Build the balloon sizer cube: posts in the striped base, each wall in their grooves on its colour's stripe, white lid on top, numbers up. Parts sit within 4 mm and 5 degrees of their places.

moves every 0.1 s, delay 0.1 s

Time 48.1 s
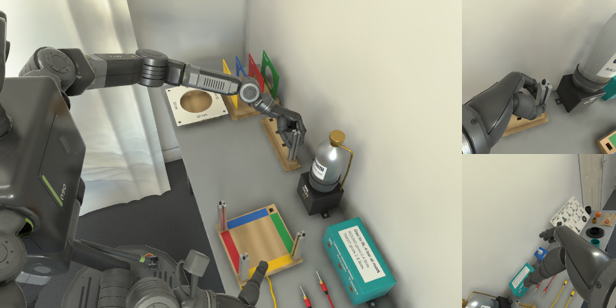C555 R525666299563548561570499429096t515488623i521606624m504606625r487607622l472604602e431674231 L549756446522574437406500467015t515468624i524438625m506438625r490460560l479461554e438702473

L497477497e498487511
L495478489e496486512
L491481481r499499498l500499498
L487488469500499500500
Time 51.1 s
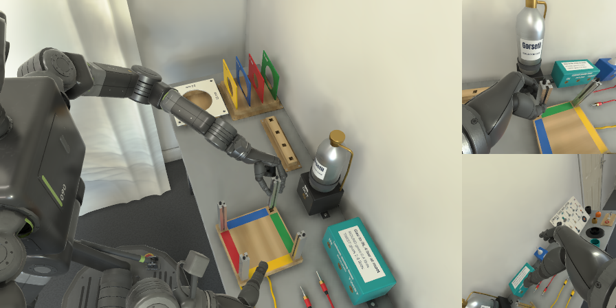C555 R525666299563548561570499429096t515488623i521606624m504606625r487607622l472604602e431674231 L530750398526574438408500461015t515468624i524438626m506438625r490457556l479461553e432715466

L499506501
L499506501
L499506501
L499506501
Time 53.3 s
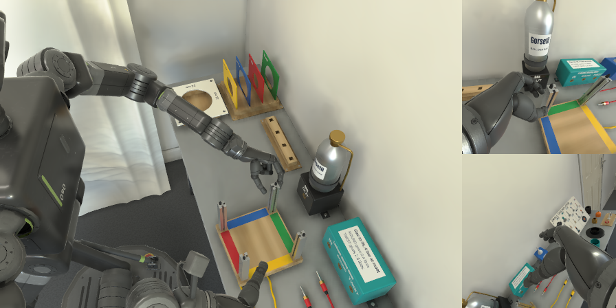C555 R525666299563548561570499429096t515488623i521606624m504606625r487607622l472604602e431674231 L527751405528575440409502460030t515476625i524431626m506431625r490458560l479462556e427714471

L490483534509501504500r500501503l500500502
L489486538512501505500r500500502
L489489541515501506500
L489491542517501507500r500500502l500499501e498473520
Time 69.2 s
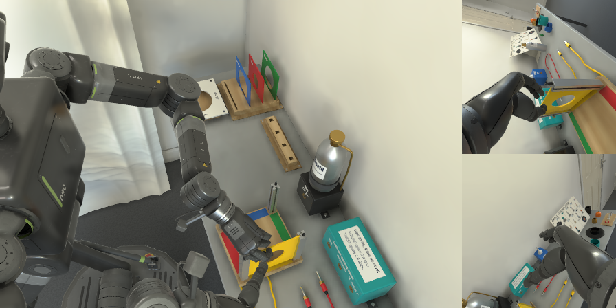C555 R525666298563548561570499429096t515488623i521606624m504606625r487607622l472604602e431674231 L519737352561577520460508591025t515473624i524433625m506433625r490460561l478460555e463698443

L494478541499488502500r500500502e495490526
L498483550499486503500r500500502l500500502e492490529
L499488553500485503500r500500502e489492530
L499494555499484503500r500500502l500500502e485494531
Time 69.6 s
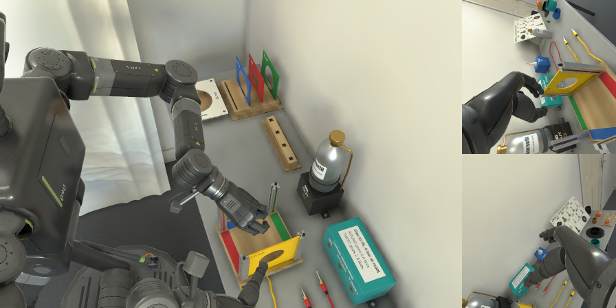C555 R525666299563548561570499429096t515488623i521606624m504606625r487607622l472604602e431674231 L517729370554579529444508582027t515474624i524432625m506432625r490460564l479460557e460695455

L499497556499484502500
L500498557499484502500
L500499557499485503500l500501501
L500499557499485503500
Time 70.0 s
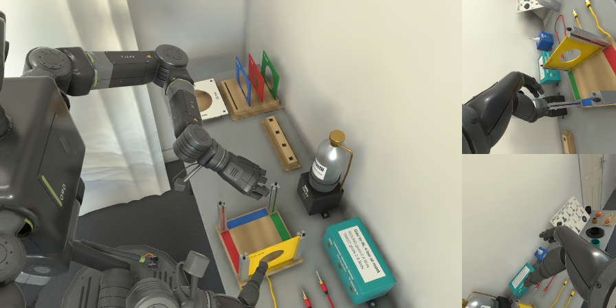C555 R525666298563548561570499429096t515488623i521606624m504606625r487607622l472604602e431674231 L516728393543582538427507568027t515474624i524432625m506432625r490460566l478460559e451693468

L500500557498484502500e478490529
L499500556498484502500
L499499558498485502500
L499500557498485502500
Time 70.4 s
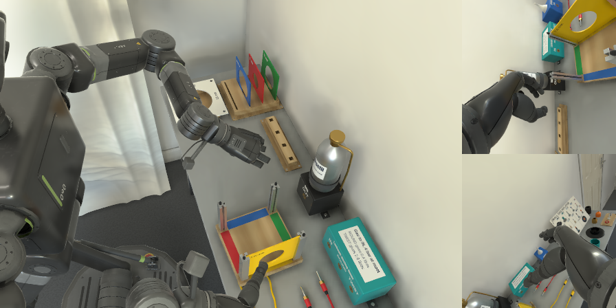C555 R525666298563548561570499429096t515488623i521606624m504606625r487607622l472604602e431674231 L515728417531584544414506550027t515474624i524432625m506432625r490460566l478461560e441689479

L500501557498485502500
L500503557498484502500
L500503557498485501500e478487517
L500504557498485501500
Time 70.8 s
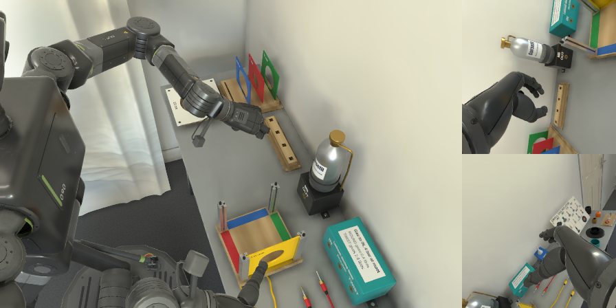C555 R525666299563548561570499429096t515488623i521606624m504606625r487607622l472604602e431674231 L514729440519586547405505530027t515474624i524432625m506432625r490460566l478461560e431685487

L500503557498485501500
L500505557498484501500
L500504557498484501500
L499505558497484501500
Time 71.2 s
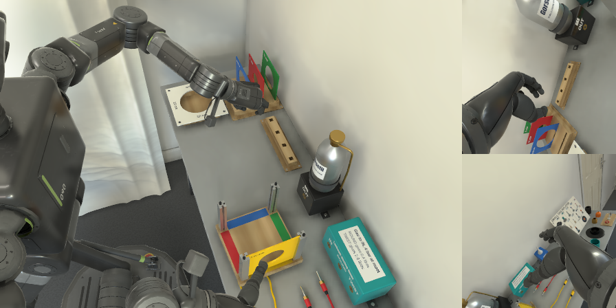C555 R525666299563548561570499429096t515488623i521606624m504606625r487607622l472604602e431674231 L514731464508588547400504508027t515474624i524432625m506432625r490460566l478461560e423681492

L500503557497485500500
L500504557497485500500
L500504557498485500500e493492504
L499506555498486500500
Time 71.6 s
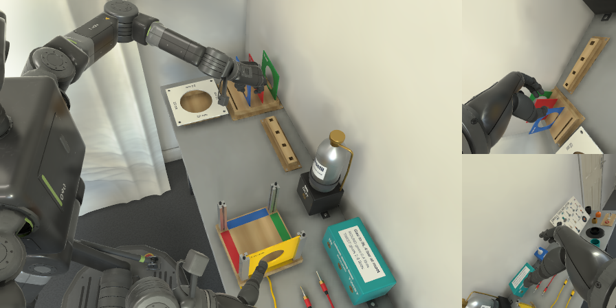C555 R525666299563548561570499429096t515488623i521606624m504606625r487607622l472604602e431674231 L513733487497590543401503486027t515474624i524432625m506432625r490460566l478461560e418678494

L499508550498487500500
L498511542498490500500
L499511531499493499500
L498509520500495499500
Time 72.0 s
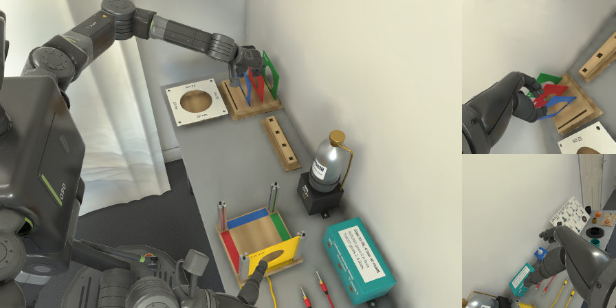C555 R525666299563548561570499429096t515488623i521606624m504606625r487607622l472604602e431674231 L512738507490591539405502470027t515474624i524432625m506432625r490460566l478461560e417678494

L499507510
L499504503
hold
hold
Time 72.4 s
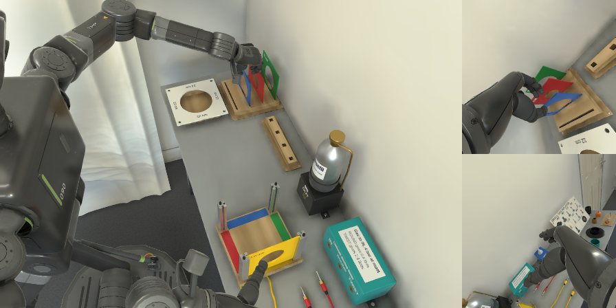C555 R525666299563548561570499429096t515488623i521606624m504606625r487607622l472604602e431674231 L512740511489592539406503467027t515474624i524432625m506432625r490460566l478461560e417679494

hold
L498508504t500498500i500503500m500503500
L497517507t500495500i500505500m500505500
L497520508m500505500
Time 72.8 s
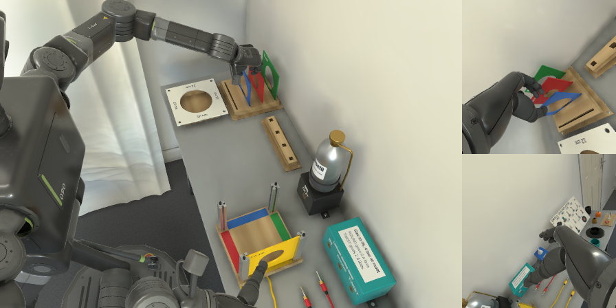C555 R525666299563548561570499429096t515488623i521606624m504606625r487607622l472604602e431674231 L511744512489591539406503467023t515472624i524435625m506435625r490460566l478461560e417680494

L498516507t500496500i500505500m500505500
L498512506t500496500i500505500m500505500
L499508503t500496500i500505500m500505500
L499503501t500496500i500505500m500505500
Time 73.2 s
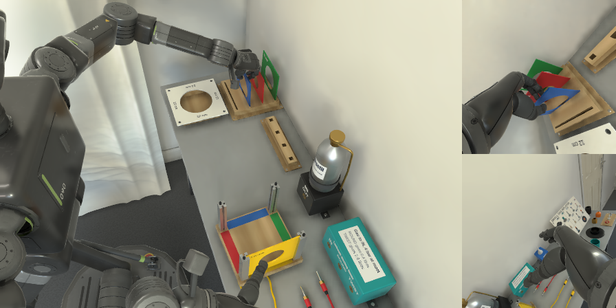C555 R525666299563548561570499429096t515488623i521606624m504606625r487607622l472604602e431674231 L510750515489591539406503467011t515467624i524441625m506441625r490460566l478461560e417681494

Lt500496500i500505500m500505500
Lt500496500i500505500m500505500
Lt500496500i500506500m500505500
Lt500496500m500504500
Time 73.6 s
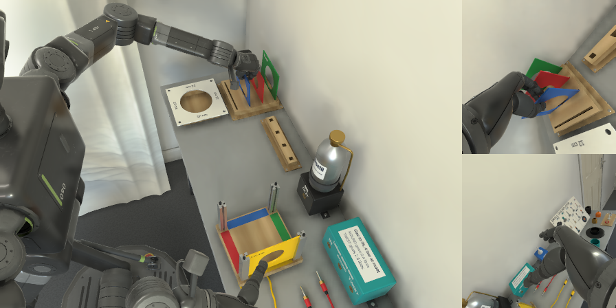C555 R525666299563548561570499429096t515488623i521606624m504606625r487607622l472604602e431674231 L510750515489591539406503467002t515463625i524446626m507446626r490460566l478461560e417682494

L499498500t500497499i499502499m500502499
L500492500t501491497i498503498m499503498r500500498l501499498
L500485500t501486494i498505497m499505496r500500497
L500477499t501486494i498506497m499506496l501499497
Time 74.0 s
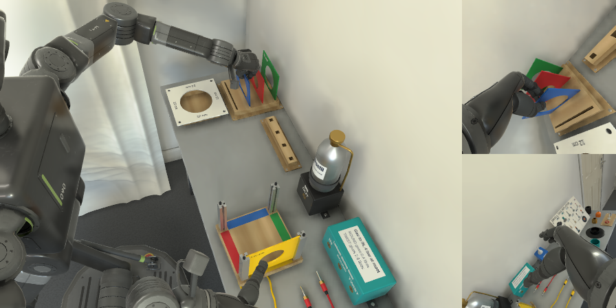C555 R525666299563548561570499429096t515488623i521606624m504606625r487607622l472604602e431674231 L510747515489591539406503467000t515462624i523447625m506447625r490460564l479461558e417681494

L499473497t502486495i499508497m500508496r500500497
L499470491r500500497l500500498
L498469483l500500498
L497469473500501500500r500500497l500500498
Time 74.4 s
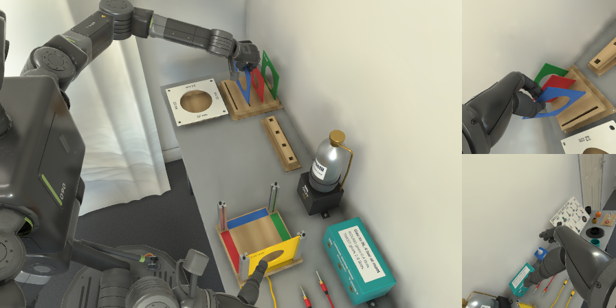C555 R525666299563548561570499429096t515488623i521606624m504606625r487607622l472604602e431674231 L510736511489591539406503467000t515462624i524448625m507447625r490460561l479460555e415677495

L496471464
L496474458500504500500i498506498r500499497l500499498
L496475457500507498500e499492502
L495477460501511497500
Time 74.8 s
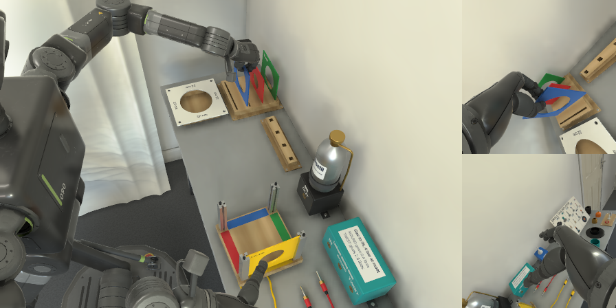C555 R525666299563548561570499429096t515488623i521606624m504606625r487607622l472604602e431674231 L509725495493591540404505472000t516462624i524447626m507447625r490459558l479459553e414674496

L494479464501514496500i498507497r500499498l500499498
L494481466500517495500
L494483468500518495500
L495483468499519494500r499499499
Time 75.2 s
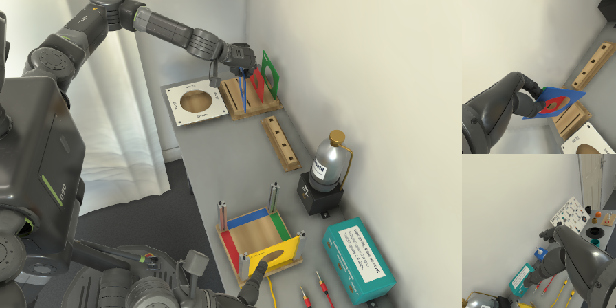C555 R525666299563548561570499429096t515488623i521606624m504606625r487607622l472604602e431674231 L508717481508591541401512495000t516462624i524448625m507447625r490458556l478458551e410671498

L495483469499519494500
L495482470499519494500
L495482469498520494500
L495482469498520494500
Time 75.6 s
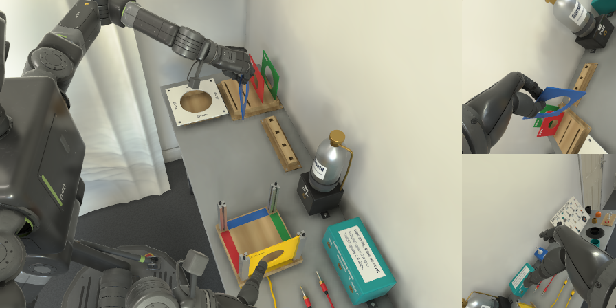C555 R525666299563548561570499429096t515488623i521606624m504606625r487607622l472604602e431674231 L507710468527590535404520521000t516462624i524448625m507448625r490458556l478458551e404667499

L495484469498519494500
L496486469497519495500
L496489469496519495500
L496492467496520495500
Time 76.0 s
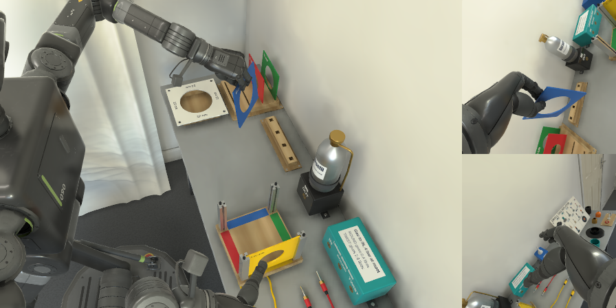C555 R525666299563548561570499429096t515488623i521606624m504606625r487607622l472604602e431674231 L506705455542588523416528545000t516462624i524448625m507447625r490458556l478458551e400665499

L496496467496519495500
L496499467496519495500
L496500467496519495500
L496500466495519496500
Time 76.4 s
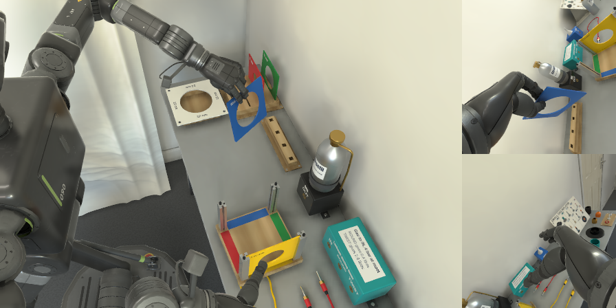C555 R525666299563548561570499429096t515488623i521606624m504606625r487607622l472604602e431674231 L504704441552585505433537565000t516462624i524448625m507447625r490458556l478458551e400665499

L496500466495519497500
L497499466495519497500
L497499465495518496500
L497500460496515497500e519509497
